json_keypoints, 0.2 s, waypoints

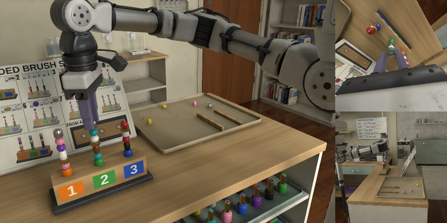R 535 412 183, 2 -1 -100, -86 51 -2, 27. Base. Camera -18 516 426, 81 -44 -39, -49 -87 -3
{"arm": {"points": [533.1, 413.4, 302.5, 555.7, 399.7, 183.1, 515.2, 423.9, 182.0]}, "base": [0.0, 0.0, 0.000]}

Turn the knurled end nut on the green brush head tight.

{"arm": {"points": [533.3, 413.5, 302.5, 551.0, 410.8, 182.9, 519.9, 412.9, 182.3]}, "base": [-0.1, 0.1, 0.000]}
